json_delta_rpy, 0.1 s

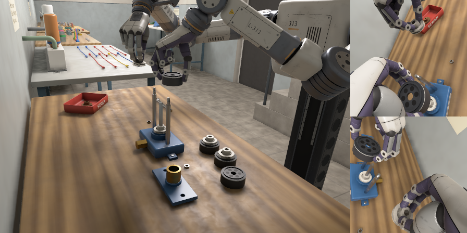R 659 -212 994, 0 0 -100, 74 67 0, 11, tips 15 33 124, 24 59 125, 5 60 124, -10 43 56, -22 42 51. L 641 -47 970, -1 1 -100, -59 81 1, 51, tips 15 -12 124, 24 -78 125, 7 -78 125, -10 -42 56, -22 -42 51. Base. Camera 1021 542 1136, -51 -77 -38, -84 55 3

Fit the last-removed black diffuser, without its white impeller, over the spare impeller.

{"right": {"grip": 0.00}, "left": {"position": {"x": 5.7, "y": -0.9, "z": -16.6}, "grip": 0.38}}
